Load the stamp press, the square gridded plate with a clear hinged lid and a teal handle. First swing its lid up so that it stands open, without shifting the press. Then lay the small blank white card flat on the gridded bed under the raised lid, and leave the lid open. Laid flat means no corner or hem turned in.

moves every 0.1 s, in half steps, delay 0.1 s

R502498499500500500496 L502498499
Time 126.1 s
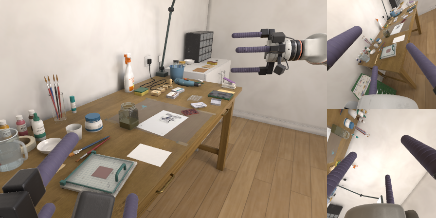C523 R554524436401507515483476404116e703555393 L473548309498507600593538499116e523533162

R493506494505498497500
R481520487512494493490
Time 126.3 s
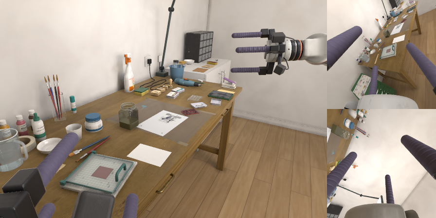C523 R554525435401507515483477404114e703555393 L473548309498507600593538499116e523533162

R470534480517490490500
R461546474522488485493
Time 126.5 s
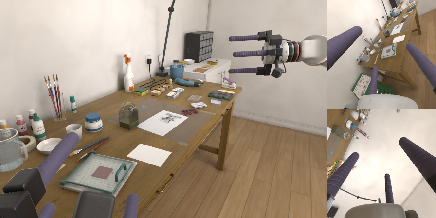C523 R551528434401510513486483403106e702554395 L473548309498507600593538499116e523533162

R456550471525486483500
R454552470525484483494
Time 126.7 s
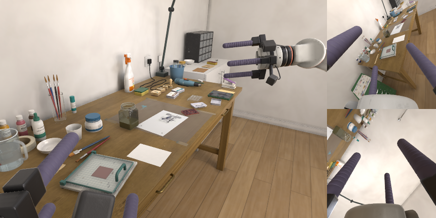C523 R546533431402515509490492401099e701551398 L473548310498507600593538499116e523533162

R455552473527484482500
R455552473527486482494
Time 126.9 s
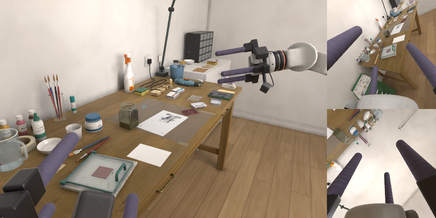C523 R541539428402521504496503400093e698547404 L473548310498507600593538499116e523533162

R456552471527486482500
R456552471525486481493
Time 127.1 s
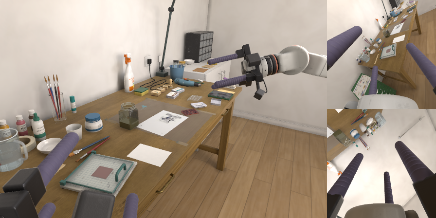C523 R536545425404527502502513401087e695542409 L473548310498507600593538499116e523533162

R455552473525486483500
R457552473527486484494
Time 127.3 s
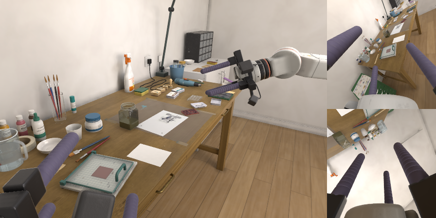C523 R530551422406533499509523403080e690537415 L473548310498507600593538499116e523533162

R457552473527486482500
R457552473525486481494
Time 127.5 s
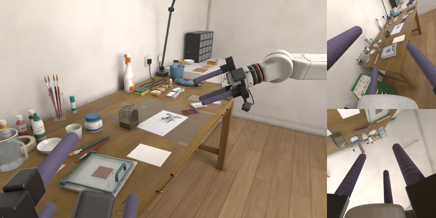C523 R525558419408539498516532407074e684532421 L473548310498507600593538499116e523533162

R457550475525486483500
R457550473527486484493
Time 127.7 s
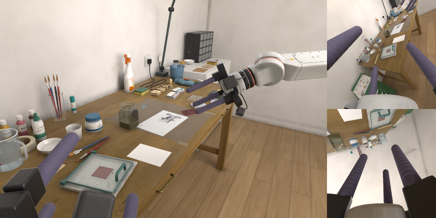C523 R519565415412547497525541413068e672524428 L473548310498507600593538499116e523533162

R457552473527486482500
R457552475525486481494
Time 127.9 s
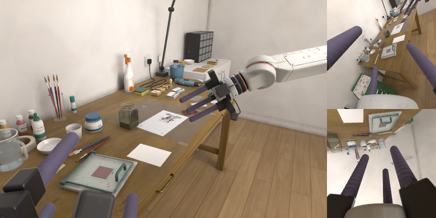C523 R515570413414552497531547417060e667521431 L473548310498507600593538499116e523533162

R457550475525486483500
R457552475527486482494
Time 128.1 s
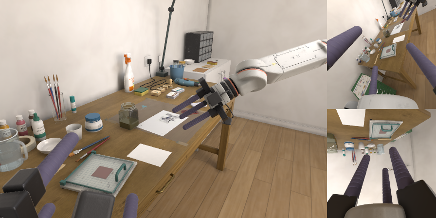C523 R510576410418558497539552424054e657516434 L473548310498507600593538499116e523533162

R459550475527486482500e396470514
R459550475527486484493
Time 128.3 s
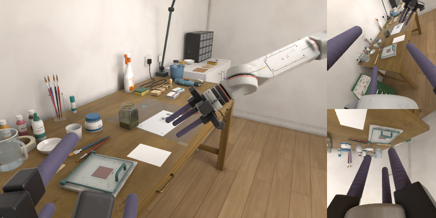C523 R504582408423564499547557432048e645511436 L473548310498507600593538499116e523533162

R459550475527486484500
R458550477527486482494
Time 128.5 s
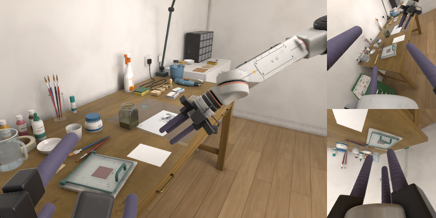C523 R498589404428569502556560444041e628507437 L473548310498507600593538499116e524533162

R458548477525486483500
R456548477525486483494
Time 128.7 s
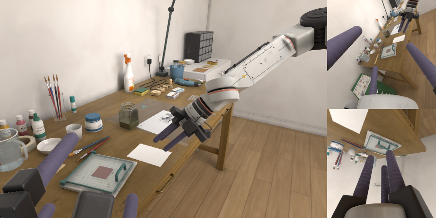C523 R493595402432574506563562453035e616504435 L472548309498507600593538499116e524533162

R458550477527486482500
R460550478527486482496
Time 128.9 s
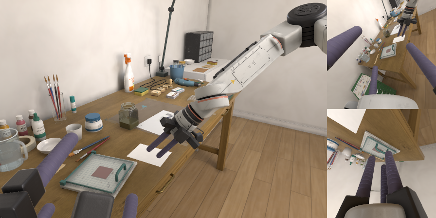C523 R488601399437577510570561463029e603501432 L472548309498507600593538499116e524533162

R464540481522488485500
R471530485517490490500
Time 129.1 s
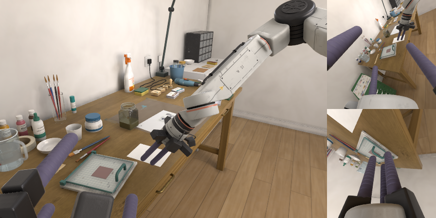C523 R484605397441580513574560470025e597501430 L472548309498507600593538499116e524533162

R484520490512494495500
hold
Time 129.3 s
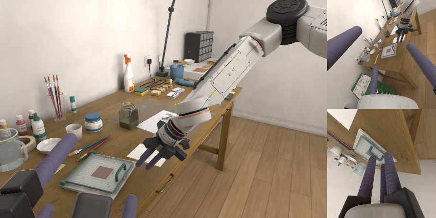C523 R481608396443581516577559476025e589500426 L472548309498507600593538499116e524533162

hold
R504496501500500500500
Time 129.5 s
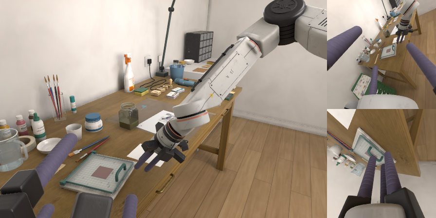C523 R481609395443581516578559477025e587500425 L472548309498507600593538499116e524533162

hold
hold
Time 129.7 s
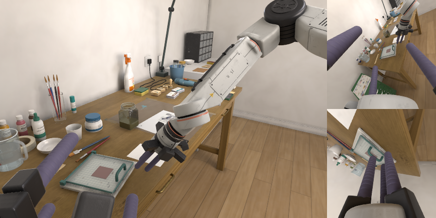C523 R481609395443581516578559478025e587500425 L473548309498507600593538499116e524533161

R495506503
R486518505
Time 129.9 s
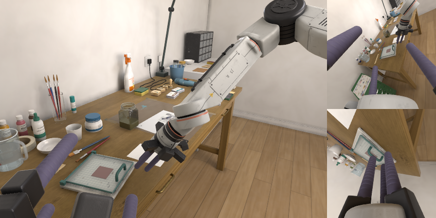C523 R481609395444581517578559478025e587500424 L472548309498507600593538499116e524533161

R476530506
R465542508
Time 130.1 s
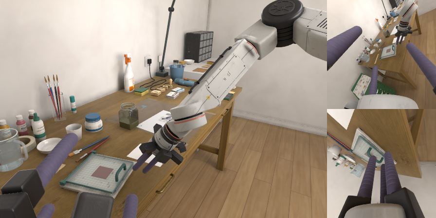C523 R478613396444581516578559478025e583503423 L472548309498507600593538499116e524533162

R465542510
R471534507
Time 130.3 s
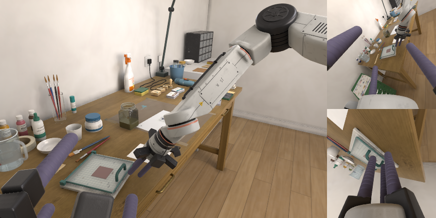C523 R473618397444581516578558478025e579507422 L472548309498507600593538499116e524533162

R480522507
R486512505
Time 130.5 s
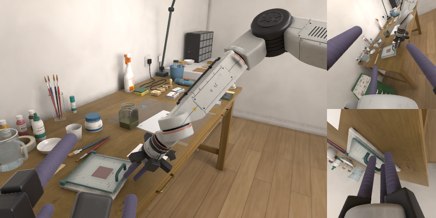C523 R471621398444581516578558478025e578508421 L472548309498507600593538499116e524533162

R488496505
R489474503501500502500
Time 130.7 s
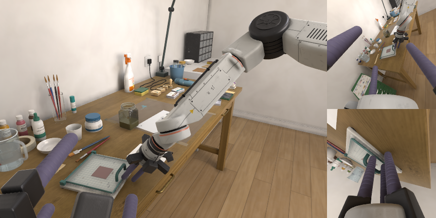C523 R469622398444581516578559477025e577509420 L472548309498507600593538499116e524533161

R482446508502500507500
R471428509502500509500e506476499
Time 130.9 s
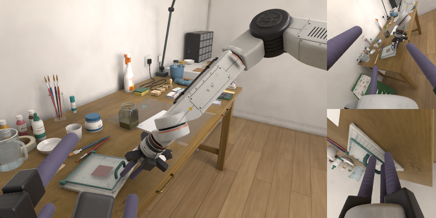C523 R468618399443580517577560478025e577508420 L473548309498507600593538499116e524533162

R460420513502500509500
R451422517502500509500
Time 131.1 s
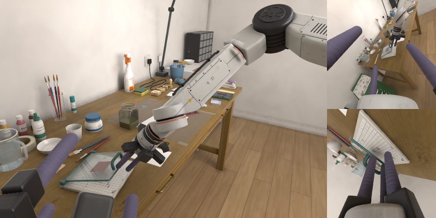C523 R464610400440578517575562478025e578505420 L472548309498507600593538499116e524533162

R444424517502500509500
R440430518502500509500
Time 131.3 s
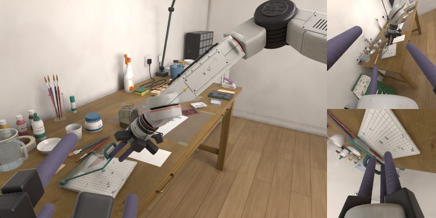C523 R458601402438576518573565479025e577502419 L472548309498507600593538499116e524533161

R438432520502500509500
R439434520502500509507
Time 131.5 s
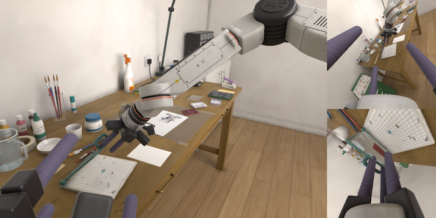C523 R451594404436574518571567479025e576499417 L472548309498507600593538499116e524533162

R438442520504500509500
R435456521504500509515
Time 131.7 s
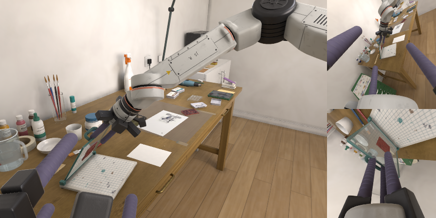C523 R444587406433572519569569480025e573498415 L472548309498507600593538499116e524533162

R438472520502500507500
R442480519502500507504
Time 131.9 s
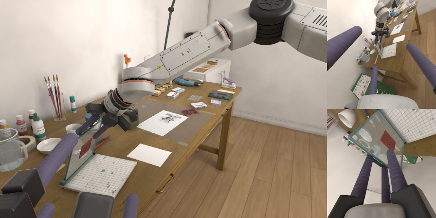C523 R436583408432570520567571481040e570498412 L472548309498507600593538499116e524533161

R446486518502500507500
R446490520
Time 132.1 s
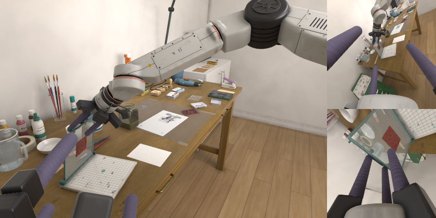C523 R429582410430569521566573481044e566500409 L472548309498507600593538499116e524533161

R451496517501500504500
R460498513
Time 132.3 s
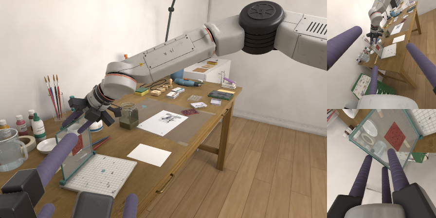C523 R423581412430568521565573481044e562504406 L472548309498507600593538499116e524533161

R475500508
R493498504500500502503
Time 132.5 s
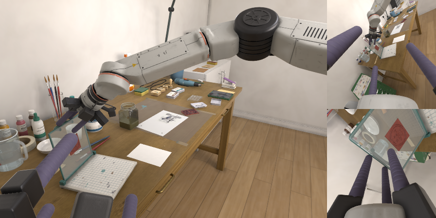C523 R419581413429567521565574481044e559508403 L472548309498507600593538499116e524533161

hold
hold
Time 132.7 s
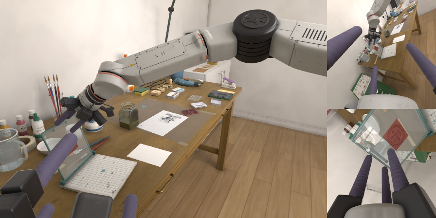C523 R418581413429567521565574481044e558509402 L472548309498507600593538499116e524533161

hold
hold
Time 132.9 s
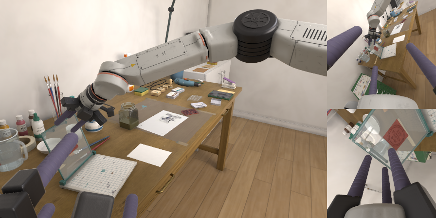C523 R418581413429567521564574481047e558509402 L472548309498507600593538499116e524533161

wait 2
R504496499
R506496499
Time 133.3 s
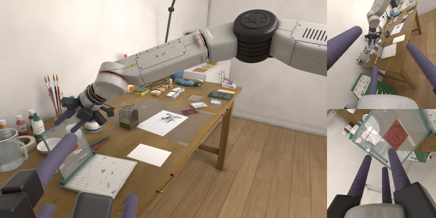C523 R418581413429567521564574481047e558509402 L472548309498507600593538499116e524533161

hold
hold
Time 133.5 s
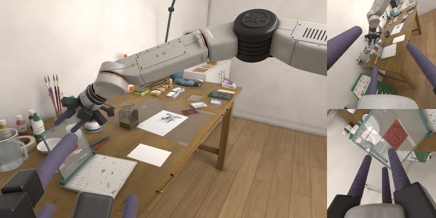C523 R418581413429567521564574481047e558509402 L472548309498507600593538499116e524533161

R506496499
R522496495
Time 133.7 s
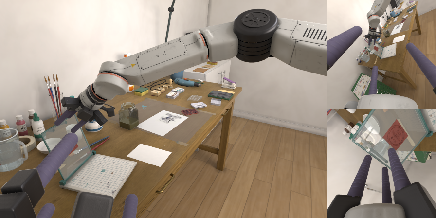C523 R418581413429567521564574481047e558509403 L472548309498507600593538499116e524533161

R542498490
R563498485
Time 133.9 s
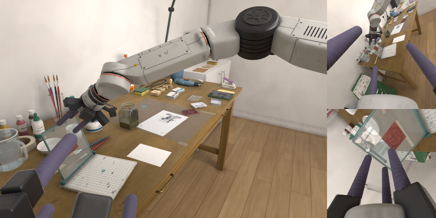C523 R423581412429567521564574481047e561505405 L472548309498507600593538499116e524533161

R580502485
R588512495499502498500e550476541
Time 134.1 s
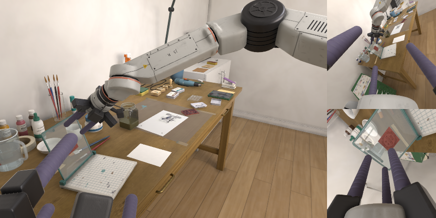C523 R429581411428567521564575481047e564502407 L472548309498507600593538499116e524533161

R592528510498504493500e550490541
R588540528496506491500e546500538
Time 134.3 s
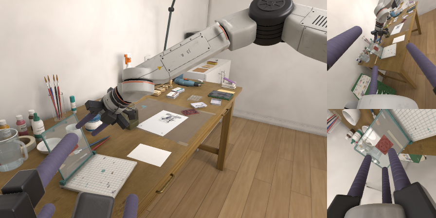C523 R438583411429567521565574481047e570499412 L473548309498507600593538499116e524533161

R583546539496506491497
R580548542497506489500
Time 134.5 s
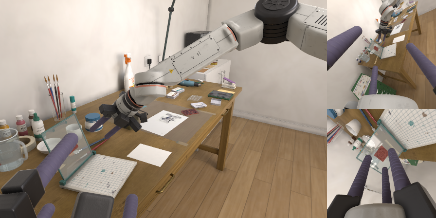C523 R448588414432570522566571478047e576498417 L472548309498507600593538499116e524533161

R580548542497506489500
R580546542496508491500
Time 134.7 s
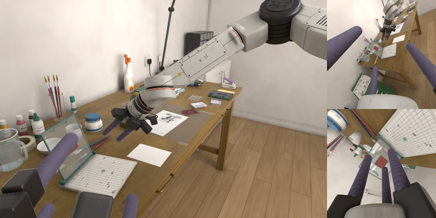C523 R456593419435573523569568476044e581499421 L472548309498507600593538499116e524533161

R582548543496508491500
R580548542496506491500
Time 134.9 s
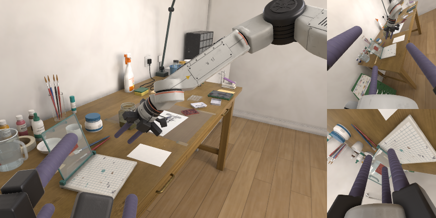C523 R465599424438575523570566473044e586500424 L472548309498507600593538499116e524533161

R580548542496506491500
R579546540496506491500
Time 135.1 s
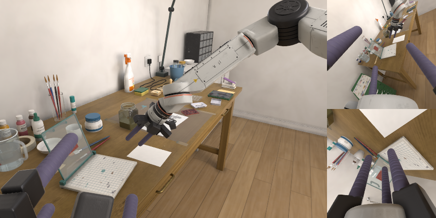C523 R474604429441578524572563470044e591501427 L472548309498507600593538499116e524533161

R575544539496506491500
R560534531498506491500
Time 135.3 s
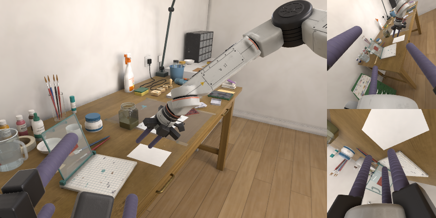C523 R484611434445580524573560467044e599502431 L472548309498507600593538499116e524533161

R544524521499504494500
R524512510
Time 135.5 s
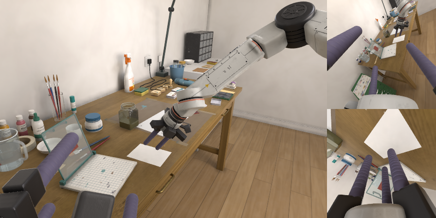C523 R488613436447581524574558466044e600503431 L473548310498507600593538499116e524533161

hold
hold
